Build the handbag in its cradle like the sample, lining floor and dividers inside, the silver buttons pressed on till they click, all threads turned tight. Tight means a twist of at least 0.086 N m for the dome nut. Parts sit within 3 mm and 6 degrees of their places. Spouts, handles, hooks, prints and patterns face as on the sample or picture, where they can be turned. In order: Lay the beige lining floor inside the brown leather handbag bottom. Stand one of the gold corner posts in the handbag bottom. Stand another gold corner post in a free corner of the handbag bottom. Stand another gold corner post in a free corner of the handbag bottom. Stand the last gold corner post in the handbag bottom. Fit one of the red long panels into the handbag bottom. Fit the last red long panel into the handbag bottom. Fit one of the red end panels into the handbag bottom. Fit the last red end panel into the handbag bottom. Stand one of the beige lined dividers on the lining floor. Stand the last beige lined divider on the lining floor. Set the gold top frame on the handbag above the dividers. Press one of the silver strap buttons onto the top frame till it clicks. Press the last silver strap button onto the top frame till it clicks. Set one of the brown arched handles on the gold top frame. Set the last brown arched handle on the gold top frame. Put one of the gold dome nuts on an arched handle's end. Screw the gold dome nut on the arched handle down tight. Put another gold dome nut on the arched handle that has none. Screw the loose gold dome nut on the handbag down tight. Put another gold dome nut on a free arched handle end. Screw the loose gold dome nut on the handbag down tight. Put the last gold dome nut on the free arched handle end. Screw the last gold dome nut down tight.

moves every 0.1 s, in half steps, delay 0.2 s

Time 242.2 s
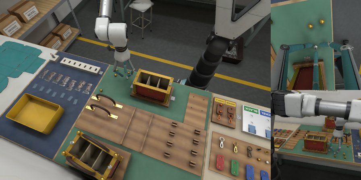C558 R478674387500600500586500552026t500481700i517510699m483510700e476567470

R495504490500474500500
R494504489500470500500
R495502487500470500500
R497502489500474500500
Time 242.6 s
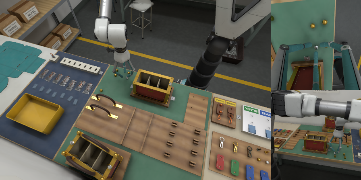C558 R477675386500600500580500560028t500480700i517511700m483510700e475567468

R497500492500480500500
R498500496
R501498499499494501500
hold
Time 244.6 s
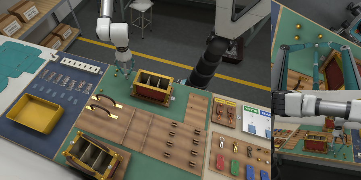C558 R479674387500600500589500454026t500481700i516510699m483509700e476567469

R509498502500532500500
hold
hold
hold
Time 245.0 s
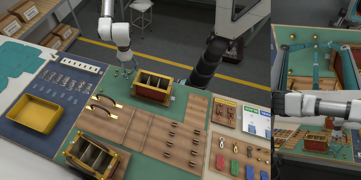C558 R481674388500600500567500425026t500481700i516510699m483509700e476567470

hold
R500498503500492500500t500499500i501501500m499501500
R497500503500486500500
R494500503500476500500
R492502503500468500500
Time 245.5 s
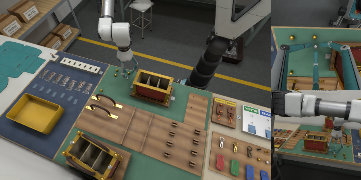C558 R481674388500600500567500426027t500480700i517510700m483510700e476567470

R490502505500462500500
R489502506500458500500
R489502506500458500500
R489502506500460500500
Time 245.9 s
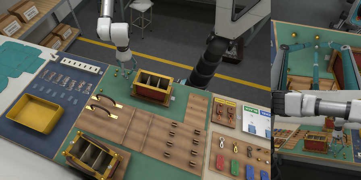C558 R479675388500600500577500436028t500480700i517511700m482510700e476567470

R493502505500466500500
R494500503500474500500
R497500503500484500500
hold
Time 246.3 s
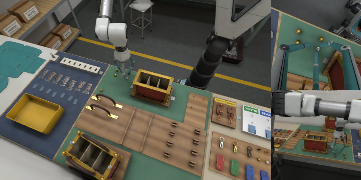C558 R477675389500600500589500455028t500480700i517511700m482510700e477567471

hold
hold
hold
R506492500499516501500t500501500i499499500m501499500
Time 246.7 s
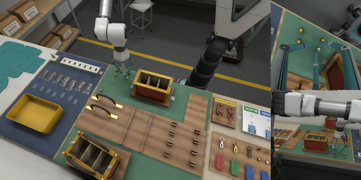C558 R476676390501600500592500461028t500480700i517511700m482510700e477567471

R510488498499536501500
R514484497500562500500
R518486495500582500500
R521490492500594500500
R522494491500594500500
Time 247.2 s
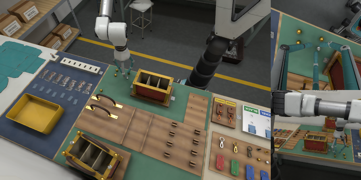C558 R477675389500600500585500448026t500481700i517510699m483510700e477567471

R522498491500578500500
R518500492500558500500
R513500495500534500500
hold
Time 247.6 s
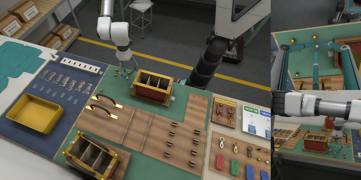C558 R481674388500600500546500411026t500481700i516510699m483509700e476567470

R504498501500506500500
hold
hold
hold
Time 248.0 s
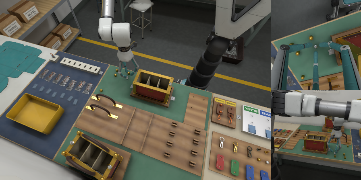C558 R481674387500600500537500407026t500481700i516510699m483509700e476567469

R497510494
R493520490
R493530490
R494532495
R500522500
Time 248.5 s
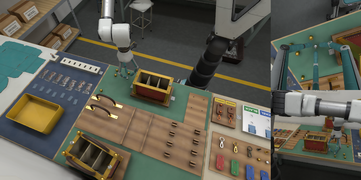C558 R481675387500600500536500407026t500481700i516510699m483509700e476568468

R501512501
hold
Rt500503500i498499500m503498500
Rt500505500i496497500m505497500
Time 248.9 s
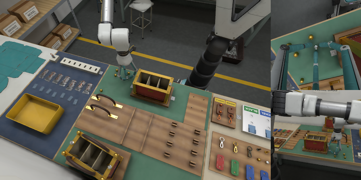C558 R480680386500600500536500407026t500481700i516510699m483509700e475569466

Rt500505500i496497500m505497500
Rt500505500i496497500m505497500
Rt500505500i496498500m505497500
Rt500505500i496498500m505497500
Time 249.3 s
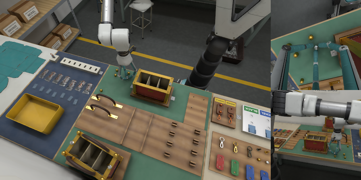C558 R480680386500600500536500407017t500485700i513507699m488507700e475569466

Rt500505500i495498500m505497500
Rt500503499i496498499m504498498
Rt500506497i491495496m510495495
Rt500510495i486492493m515492493
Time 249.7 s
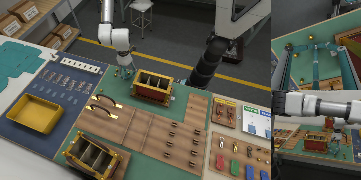C558 R480680386500600500536500407008t500490700i510506700m491505701e475569466

Rt500511496
Ri486493494
hold
Rt500509497i486492494m514492494
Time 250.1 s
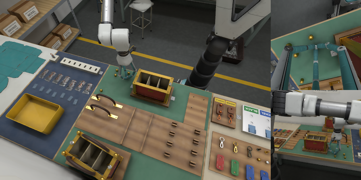C558 R480680386500600500536500407006t500492699i509505699m493504699e475569466

hold
hold
R506484497500490500500
R510468493500476500500
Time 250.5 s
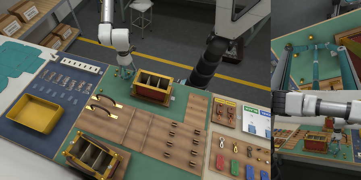C558 R480680386500600500536500407006t500492699i509505699m493504699e475569466

R515446487500452500500
R520432481500430500500
R526418475500410500500
R528410472500398500500
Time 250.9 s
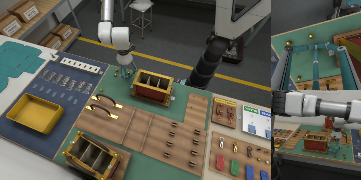C558 R481677385500600500546500411006t500492699i509505699m493504699e475568467

R531406469500392500500
R533404467500390500500
R534406466500390500500
R535410464500390500500
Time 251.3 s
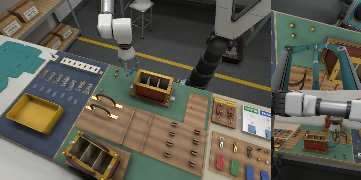C558 R484663381500600500584500446006t500492699i509505699m493504699e475567466

R537422463500390500500e487490469
R538438464500390500500e486488462
R537462463500398500500
R534486466500410500500
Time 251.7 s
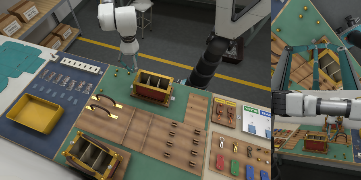C558 R490648375500600500599500511006t500492699i509505699m493504699e472566460

R528504472500430500500
R522512479500450500500
R515510487499470501500
hold
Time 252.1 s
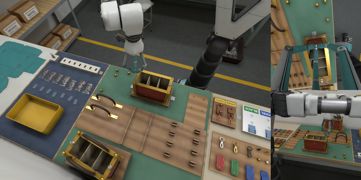C558 R494645370500600500585499553006t500492699i509505699m493504699e471565455

hold
hold
R504498501
hold
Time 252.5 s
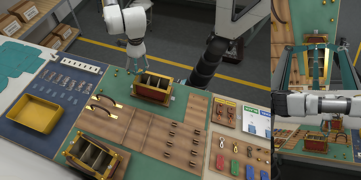C558 R496647368500600500577500564006t500492699i509505699m493504699e470566452

R504500501
R504504501
R504508501
R503510500
R501510501
R501510501
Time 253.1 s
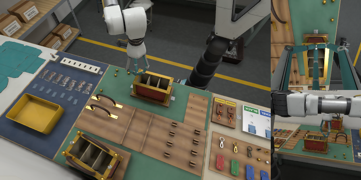C558 R496648368500600500577500564006t500492699i509505699m493504699e470566452

R501508501
hold
hold
hold
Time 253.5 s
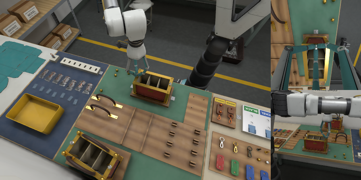C558 R496650368500600500577500564005t500492699i509505699m492504699e470566452

R504504501t500512496i482491492m518490492
R504506501t500520492i472485486m528484486
R504510501t500524489i467482482m533481482
R503512500t500524489
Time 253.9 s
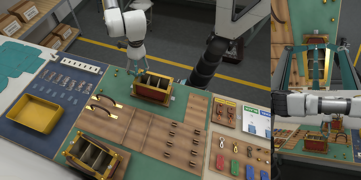C558 R496650368500600500577500564005t500492699i509505699m493504699e470566452

R501516501
R501518501
hold
hold
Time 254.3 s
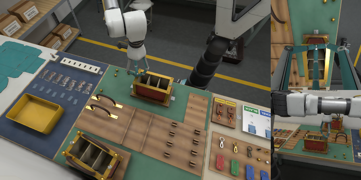C558 R496651368500600499577501564003t500493698i508505698m493504699e470567452

hold
R503510503t500522490i471483485m529483484
R503504503t500521492i473485487m528484486
R503498503t500520492i474485488m526485487
R503494503t500515494i481489491m520489491
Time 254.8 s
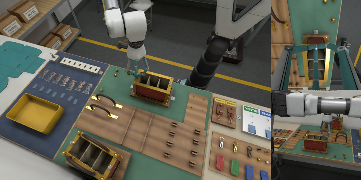C558 R496651368500600499577500564003t500492698i508504698m494503698e470567452

R503494503t500505498i493496497m507496497
Rt500499500i501500500m500500499
Ri501500500m500501500
Rt500499500i501501500m500501500
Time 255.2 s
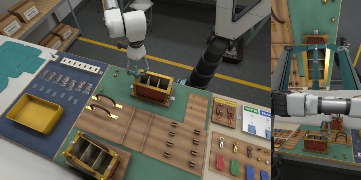C558 R496650368500600500577500564006t500491698i509505698m492504699e470567452

R503496500t500499500i502501500m499501500
R503496500t500497500i503502500m498502500
Rt500497499m498501499
Rt500499500m498501500
Rt500498500i501501500m497502500
